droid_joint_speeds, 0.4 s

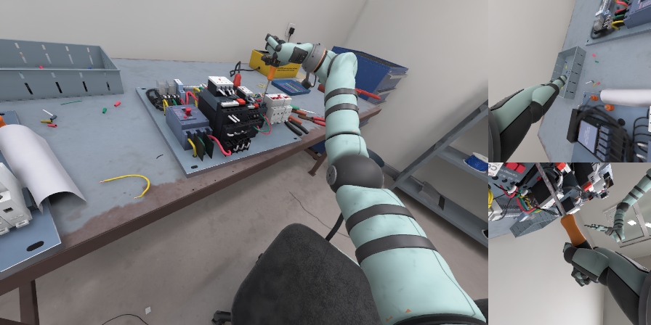R joints 100 53 14 40 130 -91 -134, 826 -349 260, 93 30 22, -29 95 -8, 0, tips 44 69 63, 17 34 55, 6 36 60. L joints 137 64 -64 80 123 -128 74, 677 209 233, -5 27 -96, -98 15 9, 24, tips 47 -87 63, 22 -121 81, 4 -127 89. Torso joints 12. Base. Head -28 15. Camera 347 -45 315, 60 -45 -65, -41 -88 24

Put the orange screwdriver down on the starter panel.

[0.02, 0.01, 0.00, -0.05, 0.01, -0.03, -0.02, 1.00, 0.000, 0.000, 0.000, 0.000, 0.000, 0.000, 0.000, 0.000, 0.000, 0.00, 0.00, 0.00, 0.00, 0.00, 0.00, 0.00, 0.70, 0.000, 0.000, 0.000, 0.000, 0.000, 0.000, 0.000, 0.000, 0.000, 0.000, 0.000, 0.000, 0.000, 0.00, 0.00]
